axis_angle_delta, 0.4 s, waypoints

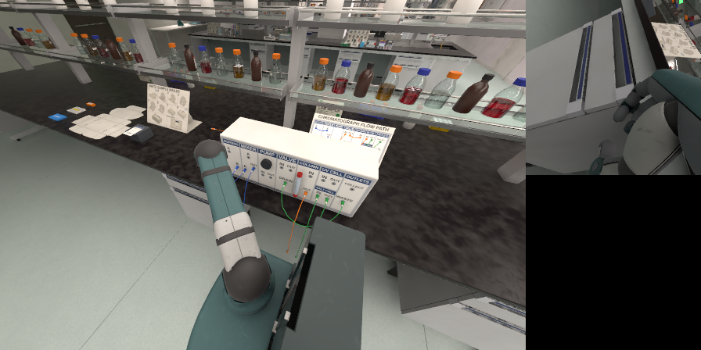R 343 -272 714, 7 -48 -88, 91 -32 25, 16, tips 17 25 106, 17 69 108, 7 43 74. Base. Head -66 46. Camera -27 99 1559, 29 -64 -72, -91 -41 0

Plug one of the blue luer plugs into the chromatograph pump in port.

position: -4.3 -0.4 -9.0; rotation: -0.76 0.49 0.43 24.7; gripper: 1.6; thumb: 0.0 0.0 0.0; index: -0.1 0.0 0.0; middle: 0.0 0.0 0.0
head: 0.2 0.0
